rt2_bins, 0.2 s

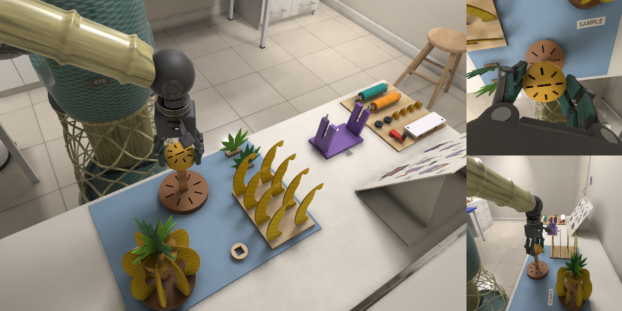R 552 142 175, -4 0 -100, -25 -97 1, 70. Camera 1047 52 760, -59 27 -76, 36 93 5

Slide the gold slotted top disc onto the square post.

0 128 128 125 128 128 128 118
